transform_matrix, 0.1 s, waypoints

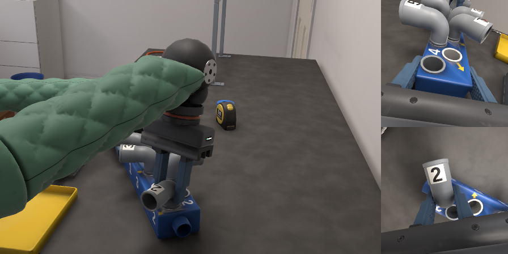R 648 -757 76, -21 -3 -98, -16 99 0, 30. L 786 -529 33, -46 -84 -28, -88 48 0, 75. Camera 189 -1194 461, 70 60 -39, 66 -75 4
right matrix: -0.964 -0.160 -0.214 0.648 -0.156 0.987 -0.034 -0.757 0.217 0.001 -0.976 0.076; gripper: 0.030
left matrix: -0.133 -0.878 -0.459 0.786 -0.244 0.478 -0.844 -0.529 0.961 0.000 -0.278 0.033; gripper: 0.075

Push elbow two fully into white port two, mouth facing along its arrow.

right matrix: -0.965 -0.162 -0.206 0.648 -0.160 0.987 -0.027 -0.757 0.208 0.007 -0.978 0.076; gripper: 0.000
left matrix: -0.144 -0.874 -0.463 0.786 -0.254 0.485 -0.837 -0.529 0.956 -0.003 -0.292 0.029; gripper: 0.065
